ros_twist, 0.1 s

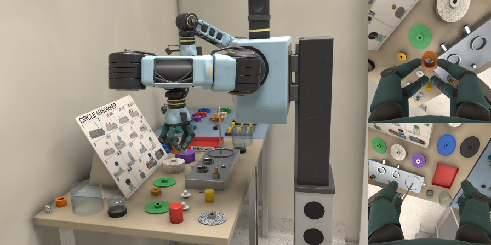R 363 -299 322, 0 0 -100, 34 -94 0, 112, tips 19 -66 131, 19 66 131, -19 66 131, -19 -66 131. L 317 19 137, 0 0 -100, -64 -77 0, 27, tips 19 21 131, 19 -22 131, -19 -9 127, -19 9 127. Base. Camera -75 1166 506, 30 -93 -23, -95 -29 -5

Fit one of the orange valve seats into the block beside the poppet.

right_twist: {linear: {x: 0.000, y: 0.000, z: 0.000}, angular: {x: 0.00, y: 0.00, z: 0.00}}
right_gripper: {position: 0.112}
right_thumb: {thumb_x: 0.000, thumb_y: 0.000, thumb_z: 0.000}
right_index: {index_x: 0.000, index_y: 0.000, index_z: 0.000}
right_middle: {middle_x: 0.000, middle_y: 0.000, middle_z: 0.000}
right_ring: {ring_x: 0.000, ring_y: 0.000, ring_z: 0.000}
left_twist: {linear: {x: -0.150, y: -0.073, z: -0.060}, angular: {x: -0.08, y: 0.01, z: -0.70}}
left_gripper: {position: 0.012}
left_thumb: {thumb_x: 0.000, thumb_y: 0.000, thumb_z: 0.000}
left_index: {index_x: 0.000, index_y: 0.000, index_z: 0.000}
left_middle: {middle_x: 0.000, middle_y: 0.000, middle_z: 0.000}
left_ring: {ring_x: 0.000, ring_y: 0.000, ring_z: 0.000}
cmd_vel: {linear: {x: 0.000, y: 0.000}, angular: {z: 0.00}}
